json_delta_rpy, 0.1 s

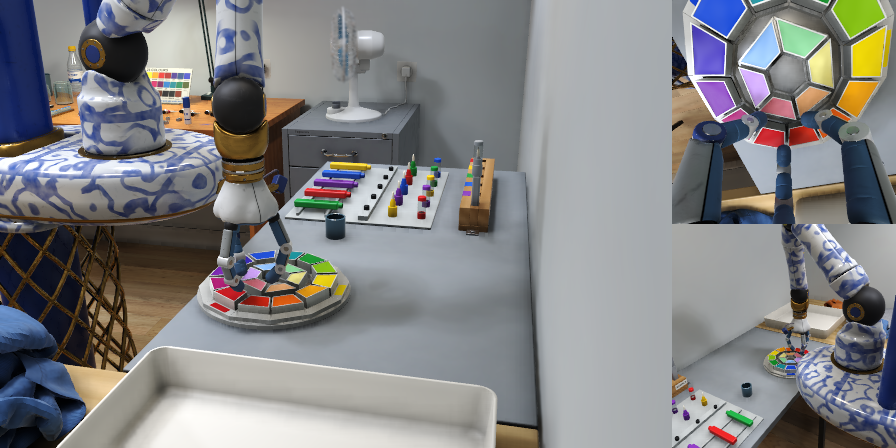R 360 -188 836, 0 0 -100, 73 -68 0, 43, tips 0 -30 147, 26 15 147, -26 15 147. Base. Camera 717 -1038 1253, -24 91 -35, 97 25 -1

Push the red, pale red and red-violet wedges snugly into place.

{"arm": {"position": {"x": -8.4, "y": 1.7, "z": -0.3}, "rotation": {"roll": 0.0, "pitch": 0.3, "yaw": 8.4}}}
